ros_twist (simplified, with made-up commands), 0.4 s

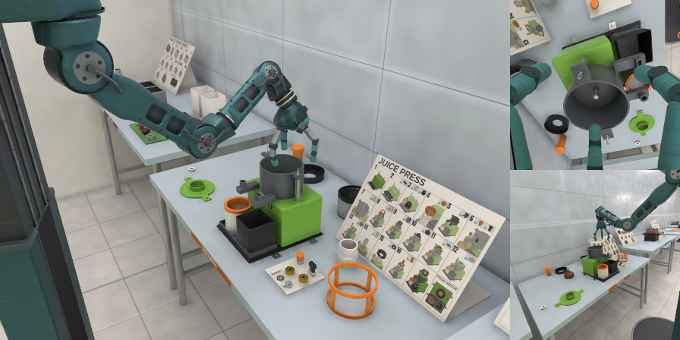R 564 212 307, -1 1 -100, -88 47 1, 109, tips 0 -66 153, 52 30 153, -54 31 153. Base. Camera 269 -895 860, 15 87 -46, 98 -18 -2

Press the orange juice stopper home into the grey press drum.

twist: {linear: {x: 0.006, y: -0.231, z: -0.051}, angular: {x: -0.01, y: 0.00, z: 0.60}}
gripper: {position: 0.080}
thumb: {thumb_x: 0.000, thumb_y: 0.028, thumb_z: 0.000}
index: {index_x: -0.030, index_y: -0.017, index_z: 0.000}
middle: {middle_x: 0.029, middle_y: -0.018, middle_z: 0.000}
cmd_vel: {linear: {x: 0.000, y: 0.000}, angular: {z: 0.000}}
